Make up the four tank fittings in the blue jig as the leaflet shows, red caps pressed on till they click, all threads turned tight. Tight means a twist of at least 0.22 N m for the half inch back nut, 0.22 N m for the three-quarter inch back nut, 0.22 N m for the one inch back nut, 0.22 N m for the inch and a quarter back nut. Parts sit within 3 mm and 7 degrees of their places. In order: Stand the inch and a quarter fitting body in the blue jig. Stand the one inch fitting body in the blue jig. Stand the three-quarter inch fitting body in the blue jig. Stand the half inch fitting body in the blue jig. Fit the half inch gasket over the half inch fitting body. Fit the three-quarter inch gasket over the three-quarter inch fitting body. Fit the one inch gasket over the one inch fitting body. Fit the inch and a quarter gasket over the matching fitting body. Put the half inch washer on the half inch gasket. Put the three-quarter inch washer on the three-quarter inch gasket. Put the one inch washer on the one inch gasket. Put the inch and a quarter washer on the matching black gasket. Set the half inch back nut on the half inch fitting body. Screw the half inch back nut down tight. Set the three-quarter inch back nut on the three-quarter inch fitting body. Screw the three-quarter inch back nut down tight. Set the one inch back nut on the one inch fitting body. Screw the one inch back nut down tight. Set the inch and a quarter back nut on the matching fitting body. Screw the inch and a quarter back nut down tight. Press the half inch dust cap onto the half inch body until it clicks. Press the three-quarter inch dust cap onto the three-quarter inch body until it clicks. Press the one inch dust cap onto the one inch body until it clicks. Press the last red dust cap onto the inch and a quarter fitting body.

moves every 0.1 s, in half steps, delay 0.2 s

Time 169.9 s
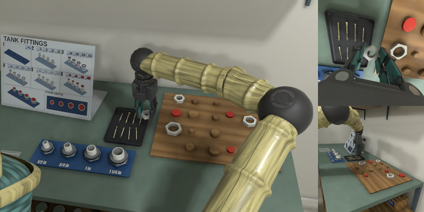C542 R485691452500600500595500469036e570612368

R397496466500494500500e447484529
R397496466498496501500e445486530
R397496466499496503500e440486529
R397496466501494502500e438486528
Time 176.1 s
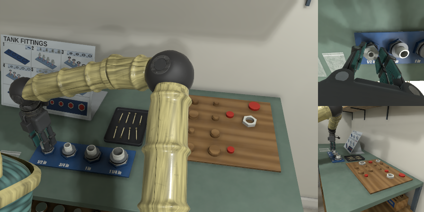C542 R397698424500600500582500443036e506601389

R500502500500610500500
R500502500500606500500e462450469
R500502500499600498500
R502502499499566498500
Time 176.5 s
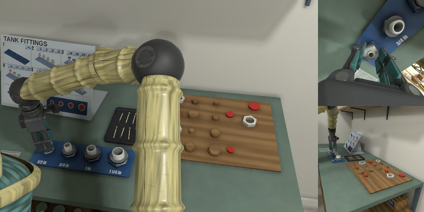C542 R397698424499600500514500401036e499591384

R502502499499526498500
R502502499500506500500
hold
hold
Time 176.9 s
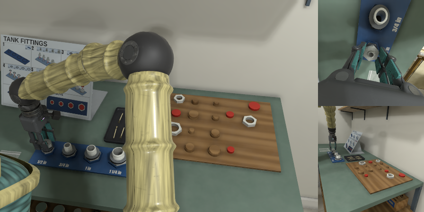C542 R397697424499600500474500403036e493583378

R502504499499498498512e485490493
R502504499499492498500e476484487
R501504497499462498500e490496497
R500500500500428500500e518520515
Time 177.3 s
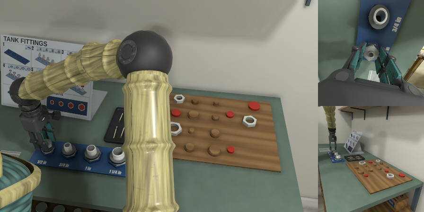C542 R397698424499600500475500403041e492582378

R501500502500408500500e538538529
R502500499500394500500e542550536
R500498500500388500500e541552534
R498500501500388500500e538554531
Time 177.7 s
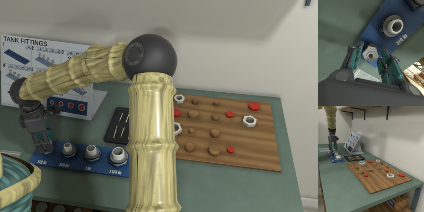C542 R398698424500600500529500404049e495586380

R498500501500390500500e533552529
R500500500500390500500e530550526
R500500500500390500500e527548524
R500500500500392500500e524548521
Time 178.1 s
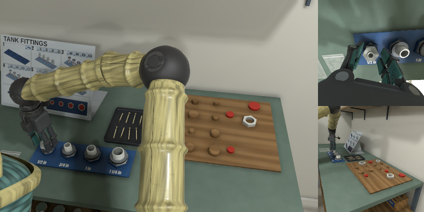C542 R398698424500600500591500458049e503597387

R500500500500394500500e519544519
R499500498500394500500e519544517
R500498500500394500500e516540516
R500500500500396500500e513538514
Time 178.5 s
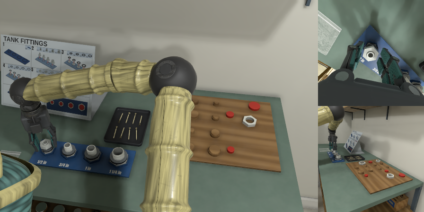C542 R398698424500600500593500537049e508607392

R498500501500396500500e513540514
R497500499500394500500
R500500500500394500500e510536511
R500500500500394500500e510536511
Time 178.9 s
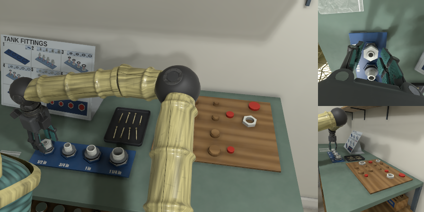C542 R398698424500600500539500592049e511616395

R500502500502394499500e508536510
R500500500502396499500
R499500498500396500500e507532508
R500498500500394500500e507532508
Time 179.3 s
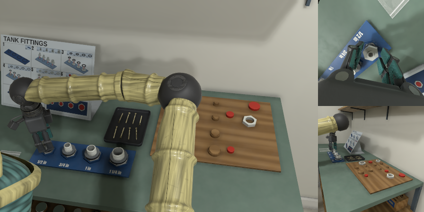C542 R398698424500600500461500592049e513624397

R501502502500394500500e505530507
R500500500500394500500e502524506
R499500498500394500500e502524506
R500498500500396500483e502526506
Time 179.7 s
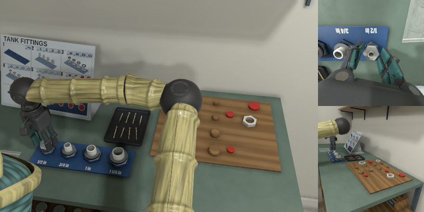C542 R398698424500600500407500537049e514630399

R500500500500422500500
R499500498500464500500
hold
hold
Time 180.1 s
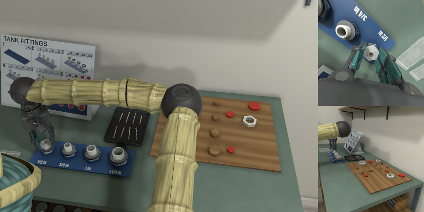C542 R398698424500600500403500474036e515635400

R500500500
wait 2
R499500498500542500500e500498500
R497500499500584500500
R497500499500602500500e496476495
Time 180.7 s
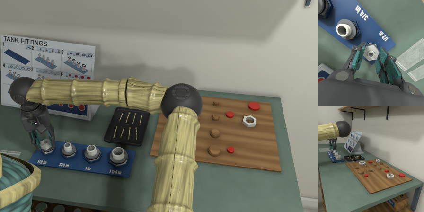C542 R398698424500600500403500477036e515634400

R497500499500604500500e496478495
R497500499501606502500e498476494
R498500501501606502500e497470492
R498500501501606502500e497472492
